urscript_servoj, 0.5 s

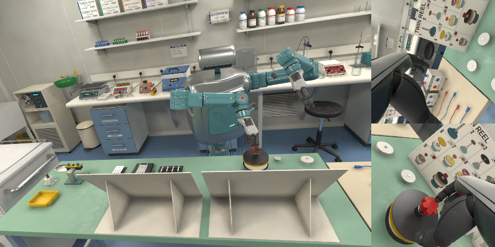R joints 120 15 -103 107 68 -82 101, 516 -13 129, 0 0 -100, 100 -9 0, 40, tips 15 11 124, 15 90 125, 6 44 74. L joints 115 48 -68 111 69 -97 19, 542 240 302, 23 41 -88, -88 48 0, 96, tips 16 26 115, 22 -120 115, 4 -120 117. Torso joints 227. Base. Camera 1305 -445 715, -88 15 -44, 24 96 -14
servoj([2.0948, 0.2598, -1.8001, 1.8751, 1.1786, -1.4334, 1.7592]) # right
rq_move(148) # right
set_thumb([0.015, 0.011, 0.124]) # right
set_index([0.015, 0.090, 0.125]) # right
set_middle([0.006, 0.044, 0.074]) # right
servoj([2.0091, 0.8321, -1.1890, 1.9453, 1.1997, -1.6947, 0.3368]) # left
rq_move(0) # left
set_thumb([0.016, 0.026, 0.115]) # left
set_index([0.022, -0.120, 0.115]) # left
set_middle([0.004, -0.120, 0.117]) # left
set_torso([0.227])
set_base([0.000, 0.000, 0.0000])

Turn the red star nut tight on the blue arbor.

servoj([2.1170, 0.2551, -1.8032, 1.9530, 1.1964, -1.4587, 1.8303]) # right
rq_move(163) # right
set_index([0.016, 0.078, 0.125]) # right
servoj([2.0085, 0.8352, -1.1883, 1.9457, 1.2002, -1.6935, 0.3349]) # left
set_base([0.000, 0.000, -0.0006])
